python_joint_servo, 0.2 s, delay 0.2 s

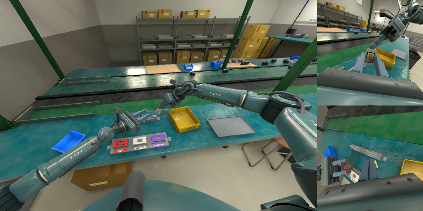R joints 76 44 -84 89 -84 45 11, 572 -109 134, 32 60 -73, 52 -76 -39, 1. L joints 37 34 -61 98 -85 6 -48, 526 -17 134, 54 -84 -7, -84 -54 -2, 29. Torso joints 346. Base. Head -10 40. Camera 113 -15 533, 75 -14 -64, -18 -98 0
right.servo_j([1.319, 0.769, -1.471, 1.553, -1.464, 0.790, 0.188])
right.gripper.move(0.001)
left.servo_j([0.650, 0.589, -1.065, 1.705, -1.486, 0.101, -0.839])
left.gripper.move(0.029)
torso.move(0.346)
base.move(0.000, 0.000, 0.000)
head.move(-0.181, 0.699)

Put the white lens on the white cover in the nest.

right.servo_j([1.352, 0.887, -1.491, 1.632, -1.539, 0.849, 0.125])
right.gripper.move(0.003)
left.servo_j([0.716, 0.632, -1.087, 1.765, -1.912, 0.290, -0.399])
left.gripper.move(0.025)
